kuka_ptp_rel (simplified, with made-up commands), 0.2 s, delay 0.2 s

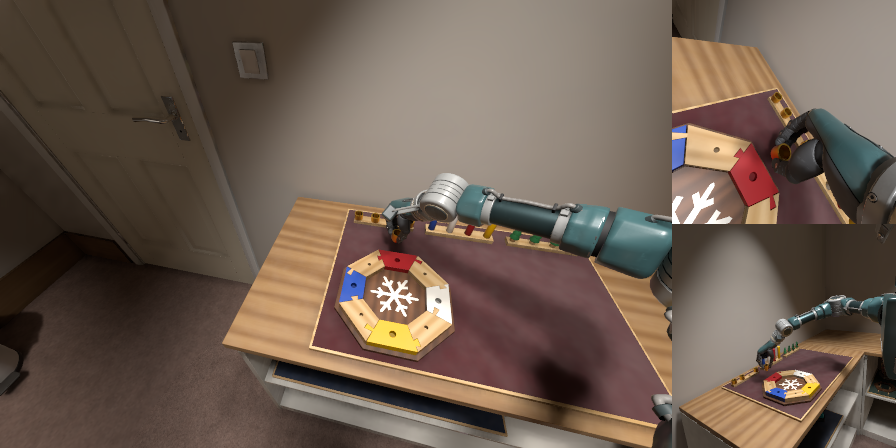R joints 91 46 -106 95 65 -45 41, 624 -133 105, 0 -1 -100, 94 35 0, 19, tips 15 28 124, 24 61 125, 6 63 126, -10 41 57, -22 41 52. Torso joints 643. Base. Camera 136 0 608, 72 4 -70, 5 -100 0

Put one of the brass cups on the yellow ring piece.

PTP_REL {A1 -0.22, A2 5.15, A3 -0.08, A4 7.53, A5 6.78, A6 1.15, A7 -15.12}
GRIP(4.3)
SET_ring({ring_x 0.0, ring_y 1.7, ring_z -0.7})
SET_little({little_x -0.5, little_y 1.2, little_z -1.1})
